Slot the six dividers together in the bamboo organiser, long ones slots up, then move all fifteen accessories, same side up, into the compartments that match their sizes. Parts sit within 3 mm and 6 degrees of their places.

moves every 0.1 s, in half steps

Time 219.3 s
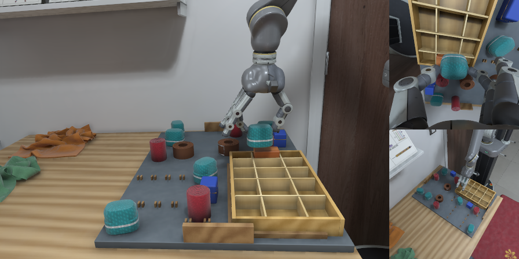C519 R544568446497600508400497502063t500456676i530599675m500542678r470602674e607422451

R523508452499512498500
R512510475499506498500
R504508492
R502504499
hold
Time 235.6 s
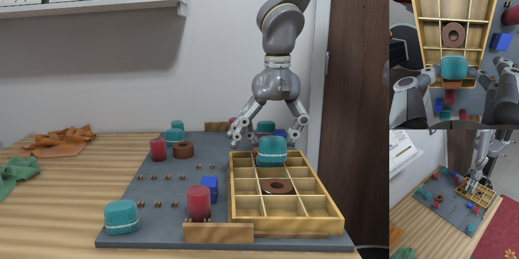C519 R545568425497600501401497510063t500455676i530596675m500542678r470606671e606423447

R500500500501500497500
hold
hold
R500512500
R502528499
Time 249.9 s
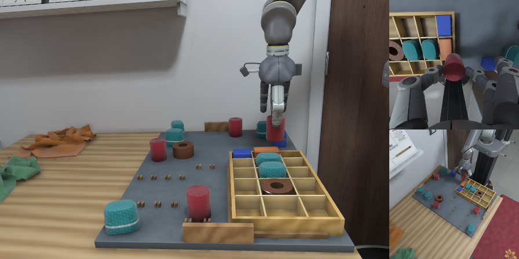C519 R557565456501600503519497598047t500464676i530598675m500534678r470597675e616418448

R527498374499520498500
R525502378500520500500r500498501e514498457
R523506392499516498500
R519504411499512498500
R514504439
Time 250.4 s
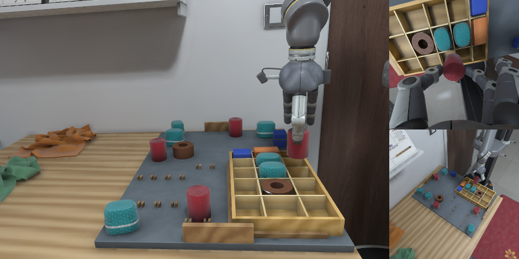C519 R563565426502600503534496594047t500464676i530597676m500534678r470595676e620417435

R508504465500504500500
R503502486
R501500497497500499500
R500500500
R500500500
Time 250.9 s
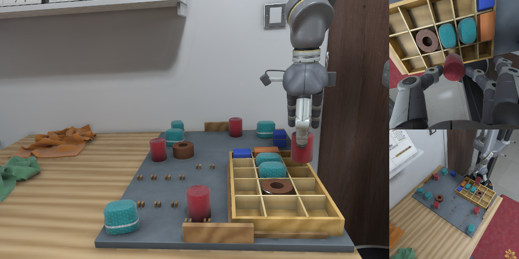C519 R563566423502600503535497594047t500464676i530597676m500534678r470595677e620417433

R500502500
R500512500
R500526500
R500546500
R500560500
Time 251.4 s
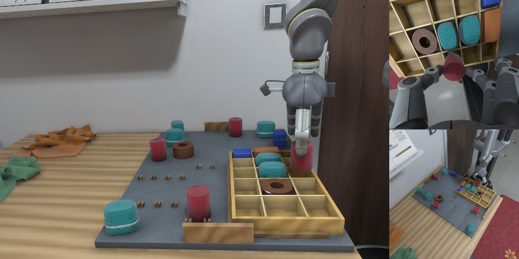C519 R563574423502600503535497594047t500464676i530597676m500534678r470595677e615420432

R500558500
R502548499499500503500
R502532499
R500518500t500510498m500484496
R498508501t500503499m500495499
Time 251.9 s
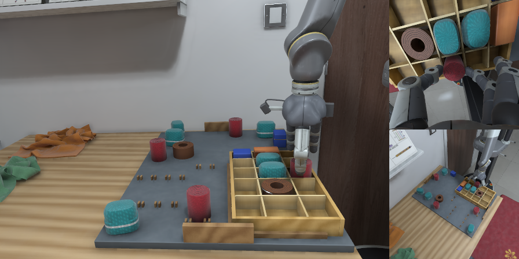C519 R563584423501600502535497594047t500464676i530597676m500534678r470595677e606426428

Rt500499500m500501500
Rt500498500m500502500
Rt500497500m500503500
Rt500496500m500504500
Rm500503500
Ri500503498r500504498
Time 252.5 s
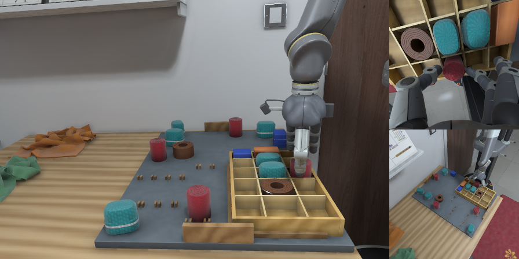C519 R563584423501600502535497594056t500459676i530597676m500539678r470595676e606426428

Ri500515491r500516491
Rt500499500i500520487m500501500r500522486
Ri500518488r500522486
Ri500514490r500514490
Ri500509493r500509493
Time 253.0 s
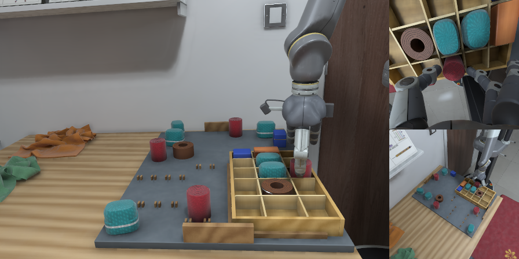C519 R563584423501600502535497594058t500458676i530619662m500540678r470621661e606426428

R501498502
R502486503i500502498r500505496
R502472511500504500500t500503500m500496500
R504462534500512500500m500495500r500502498
R505462560497524499500t500508499i500499500m500488498r500497502
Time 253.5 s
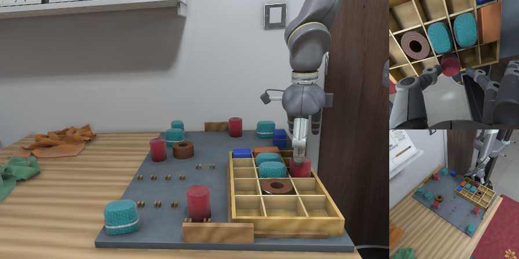C519 R564577428501600502541498591053t500460676i530621660m500536678r470624657e610423431

R506474586494538499500t500514497i500496503m500481495r500493506
R508488604494550499500t500501500i500505496m500502500r500501499
R508496606494558499500t500497501i500509492m500508502
R508500604493562497500
R510500602493562497500i500505496
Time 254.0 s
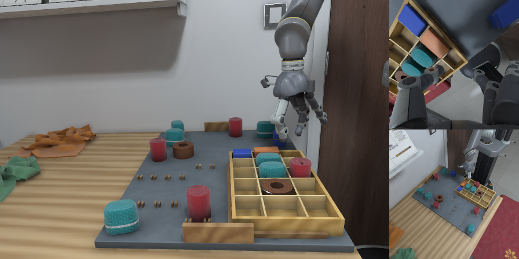C519 R567575456501600495582502558049t500463676i530623659m500535678r470624657e612419446

R510500602495562496500i500503497r500501499e491502555
R510500602494562495500i500502498e490506553
R508500604494560495500i500501499
R507502605494556495500
R510506602495550493500
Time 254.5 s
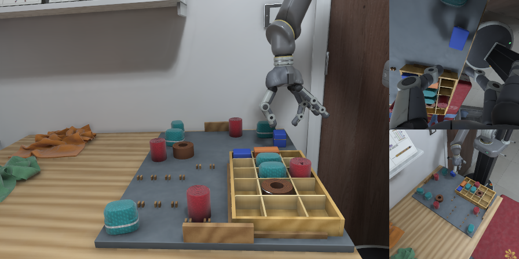C519 R569575485501599487600499503050t500462676i530625657m500536678r470625657e609422460

R509516586497538495500
R505526564498526497500
R502528538502514499500
R500524514502504499500
R501512502
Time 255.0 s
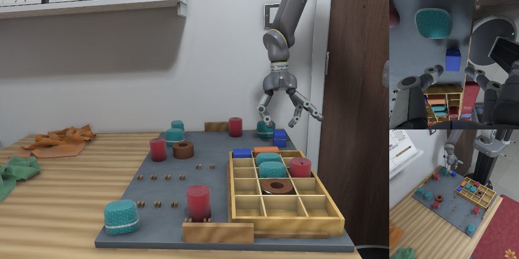C519 R571582497502599486599496486050t500462676i530625657m500536678r470625657e602428468

R500504500501500502500
hold
hold
R499508498500502500500
R498516497500504500500
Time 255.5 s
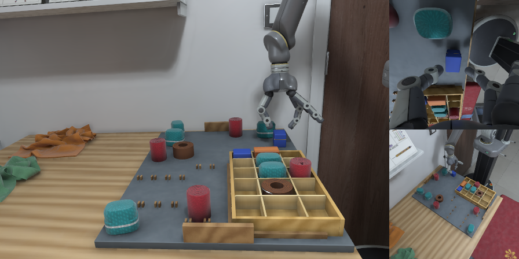C519 R571583497501599486599497484050t500462676i530625657m500536678r470625657e602428469

R497524499500504500500
R498526501
R500522500
R500512500t500504500m500496500
R500506500t500512500m500488500
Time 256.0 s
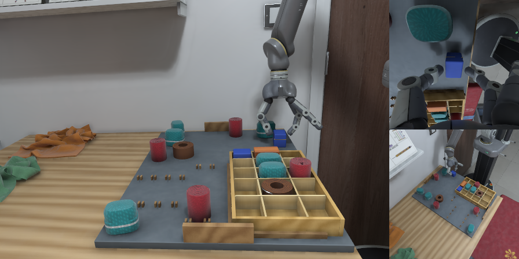C519 R570588497501599486599497483047t500464676i530625657m500534678r470625657e598432471

hold
Rt500502500m500498500
Rt500504498i500496503m500493497r500497503
Rt500509496i500493506m500484494r500493506
Rt500513496i500493506m500480493r500493506
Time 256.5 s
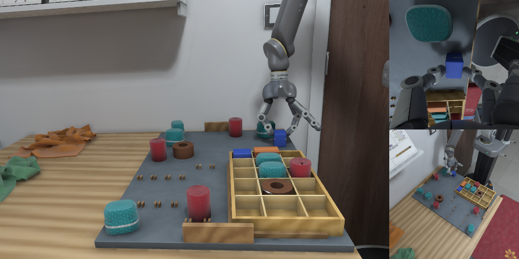C519 R570589497501599486599497483036t500469675i530621660m500528677r470621660e598432471

Ri500492506r500492506
Rt500513496i500492506m500480494r500492506
Ri500492506r500492506
Ri500492505r500492505
R500496500i500492505r500492505
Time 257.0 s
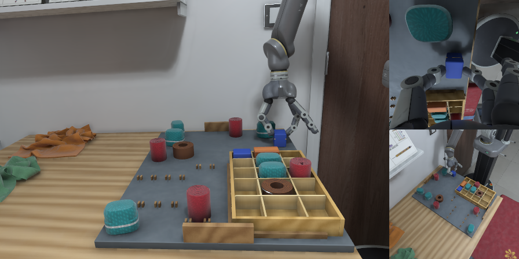C519 R570588497501599486599497483035t500470675i530609669m500528677r470609669e598432471

R500482500i500492505r500492505
R502464499i500492505r500492505
R500440493500496500500i500492504r500492504
R498424482500486500500e552454469
R496430462500468500500
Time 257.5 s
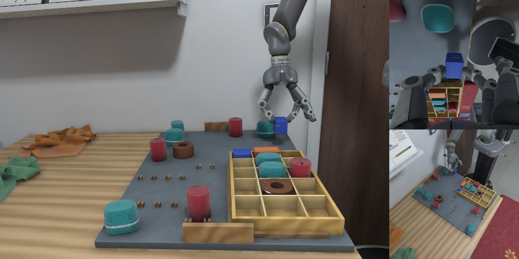C519 R570574494501599486600498491035t500470675i530598675m500528677r470598675e606424466

R495448443499450498500i500496501r500496501
R493468434499436498500
R493484434500428500500
R494494439500426500500
R492498440499426498500
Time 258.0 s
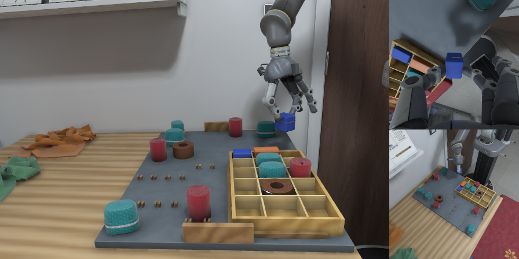C519 R568568477509599490584497554035t500470675i530594676m500528677r470594676e613419458

R492500440499426498500
R494502439500428500500
R495502436500428500500
R495502436500432500500
R495504440498442501500
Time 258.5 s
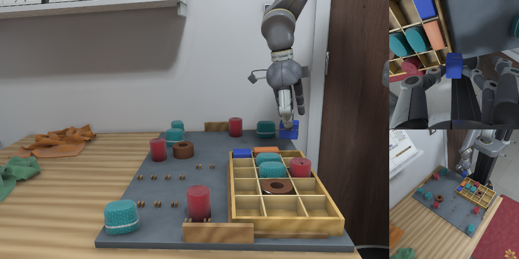C519 R566568459514599499531497595035t500470675i530594676m500528677r470594676e613419451

R495506447498452501500
R498508462500468500500
R499510477500484500500
R499508491
hold
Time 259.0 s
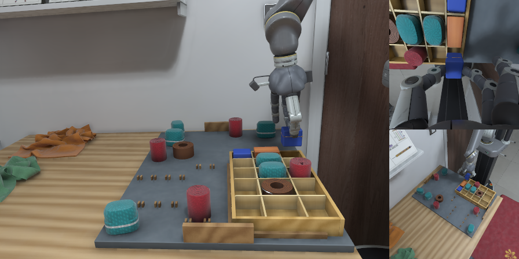C519 R566570452514599502510497599035t500470675i530594676m500528677r470594676e611420448

hold
hold
R503510501500498500500
R503524501
R501544502
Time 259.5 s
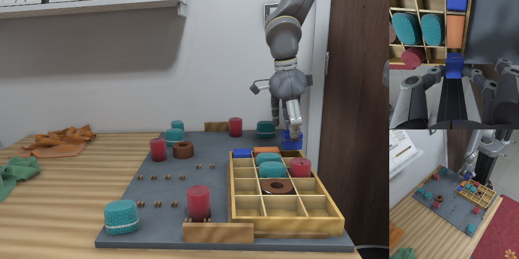C519 R566574452513599502509497600035t500470675i530594676m500528677r470594676e609421448

R501556502
R500554500
R500544500
R500530500
R500518500t500510497m500485496
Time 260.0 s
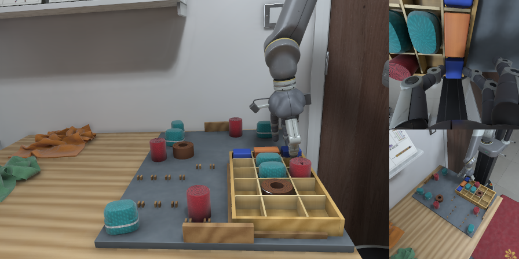C519 R566587452514599502509497600035t500470675i530594676m500528677r470594676e599428448

R503508501t500503499m500495499
Rt500499500m500501500
R500502500t500498500m500502500
Rt500497500m500504500
hold
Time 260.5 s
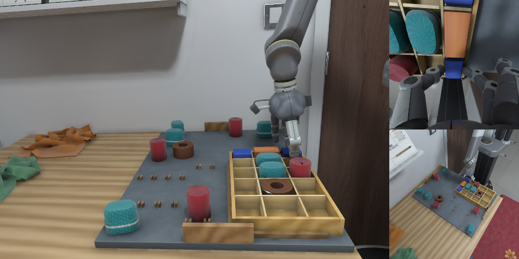C519 R566587452514599502509497600040t500466676i530594676m500530677r470594676e598429447

Rt500498500i500504498r500504498
Rm500504501
Rm500504501
Rm500504501
Rm500504501
Rm500504501
Rm500504501
R501498502m500504501
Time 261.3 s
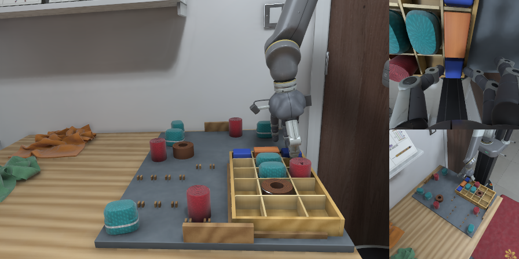C519 R566587452513599502509497600044t500465676i530598674m500532677r470598674e598429447

R501486504
R498470508t500495500i500510495m500505500r500510495
R499456527t500492500i500514492m500507500r500514492
R498450553t500492500i500520488m500506500r500519488
R497460584501500502500i500517489r500516489e530480543
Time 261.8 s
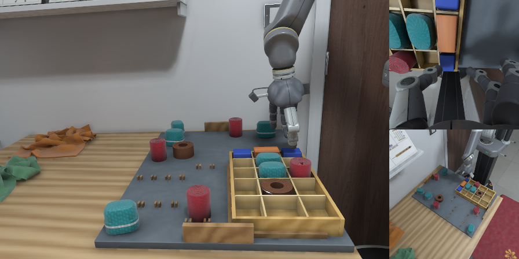C519 R566578459513599502509497600058t500459676i530611667m500540678r470610667e605424451

R495474608i500513491r500513491
R494488618504500502500r500508494
R495498620504500502500i500503497
R495500620504498502500
R494500621505498504500r500501499
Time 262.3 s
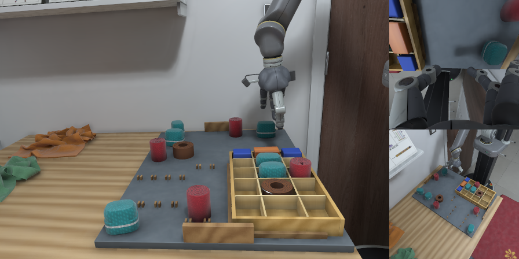C519 R565575487511599504509495600061t500457676i530623659m500541678r470624658e607424465

R494500618505500504500i500504497
R496504610
R496514593502500503500i500503497
R497524570502500503500
R498526540
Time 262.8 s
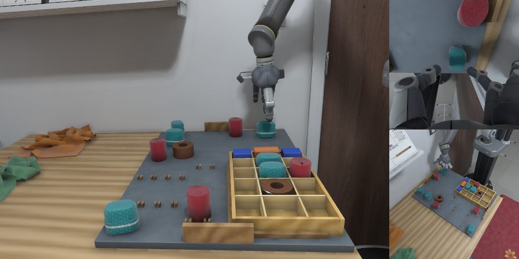C519 R564578519508599506508493599061t500457676i530625657m500541678r470625657e604429478

R499522516
R499514503
hold
hold
hold
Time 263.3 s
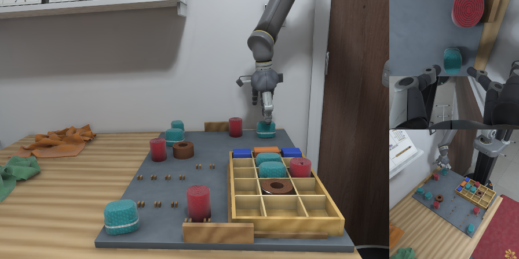C519 R564581521508599507508493599061t500457676i530625657m500541678r470625657e602431480

R499506498503502501500
R498516497
R498524497
R499526498
R500520500
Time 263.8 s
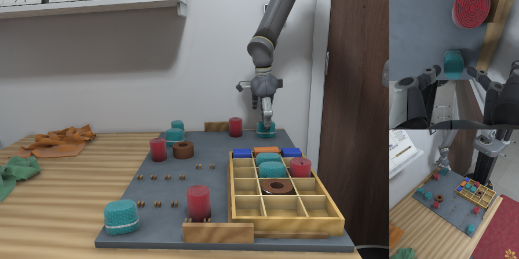C519 R563586520508599508509492599061t500457676i530625657m500541678r470625657e599434480

R500512500501500502500t500504500m500496500
R500506500t500512500m500488500
hold
Rt500502500i500499501m500498500
Rt500504499i500496504m500493498r500496503
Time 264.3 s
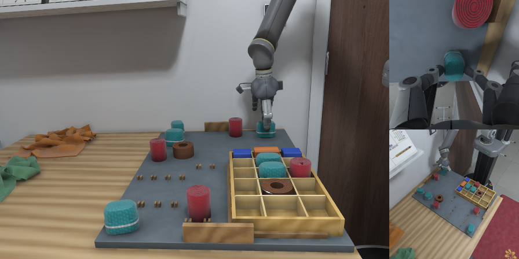C519 R563587520507599508509491599047t500464676i530625657m500534678r470624657e598435480

Rt500509497i500493506m500484495r500493506
Rt500513497i500493506m500480494r500492506
Ri500492506m500482495r500492506
Rt500514497i500492506m500481495r500492506
Ri500492506m500480495r500492505
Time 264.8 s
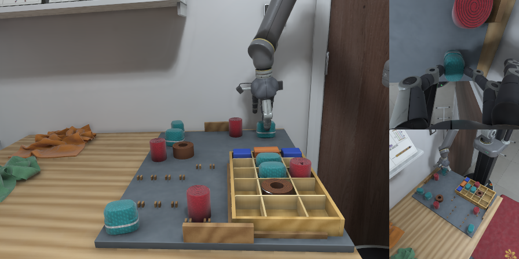C519 R563587520507599508509491599043t500466675i530614666m500532677r470613666e598435480

Ri500492505r500492505
R500498500i500492505r500492505
R500484500i500492505r500492505
R500464500i500492504m500479494r500492504e523478499
R502440492500498500500i500494503r500492504e538464488
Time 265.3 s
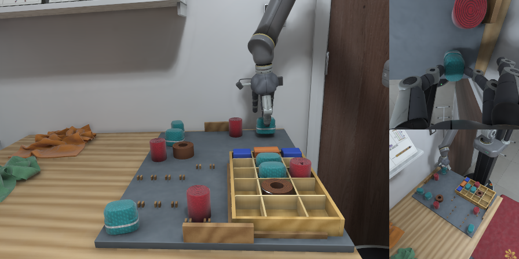C519 R563582520507599508509491599043t500466675i530601674m500532678r470601673e601432480

R502422482500496500500i500496502r500493504e546454471
R499426452500488500500i500495502r500495503
R498442423499478498500
R501464400499468498500
R501480385499460498500
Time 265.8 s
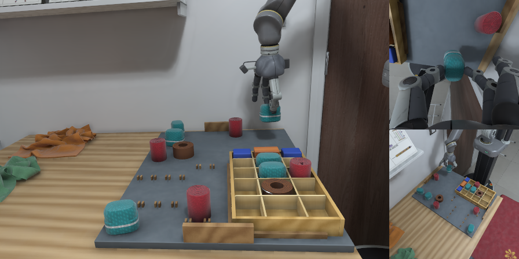C519 R563566504505599509492491599043t500466675i530595676m500532678r470595676e613420468

R500492381499454498500
R500498381500450500500
R500500384500450500500
R500500384499448498500
R500502384499446498500
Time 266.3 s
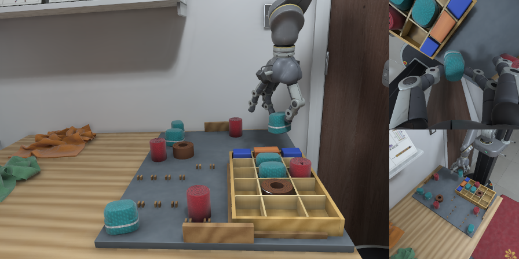C519 R563565468500599511443491581043t500466675i530595676m500532678r470595676e618416456

R501502385500448500500
R503500384498448501500
R503500384497448499500
R500500384499448498500
R500500384499450498500
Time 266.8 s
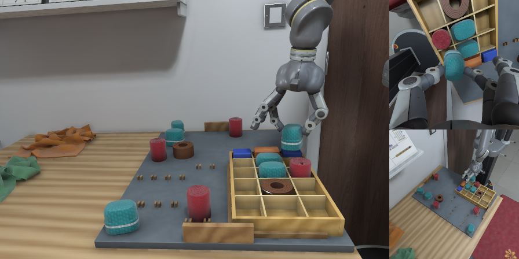C519 R562566435495599510410491542043t500466675i530595676m500532678r470595676e620415446

R500500381498454501500
R501500385498458501500
R501500400497466499500
R500502420497474499500
R499500442498484501500
